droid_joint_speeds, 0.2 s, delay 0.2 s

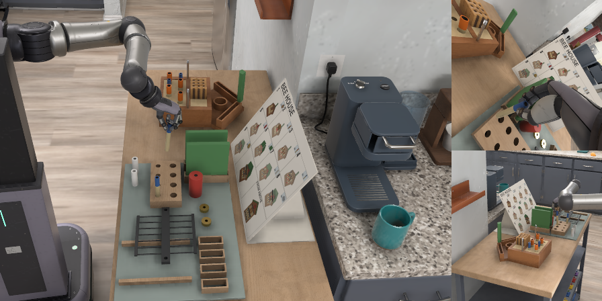R joints 81 68 -82 119 128 -97 -97, -129 -518 986, -2 3 -100, 5 -100 -3, 3, tips 12 32 104, 20 50 105, 6 46 104, -8 36 46. Torso joints 799. Base. Camera -1289 -403 1897, 74 -19 -65, -19 -98 6

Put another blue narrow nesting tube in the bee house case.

[0.01, -0.65, -0.33, 0.04, -0.11, 0.07, 0.52, 1.00, 0.000, 0.000, 0.000, 0.000, 0.000, 0.000, 0.000, 0.000, 0.000, 0.000, 0.000, 0.000, 0.000, 0.000, 0.000, 0.00]
